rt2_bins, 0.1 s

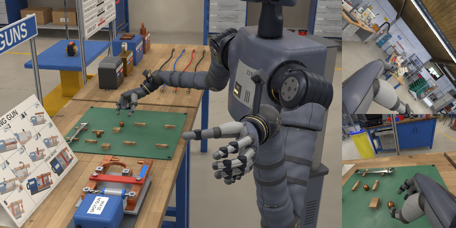R 336 -687 53, 46 51 -72, 74 -67 0, 21, tips 15 22 124, 15 72 125, 6 43 75, -10 40 66, -21 39 60. L 462 489 501, 100 7 4, 8 -99 -11, 96, tips 15 12 123, 21 -106 124, 4 -106 125, -13 -107 122, -28 -104 102. Base. Camera 737 1124 872, -30 -86 -41, -95 33 -1

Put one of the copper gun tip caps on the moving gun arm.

0 130 131 124 129 129 126 197 128 128 128 128 128 128 128 128 128 128 128 128 128 128 128 128 128 128 128 128 128 0 128 128 128 128 128 128 128 128 128 128 128 128 128 128 128 128 128 128
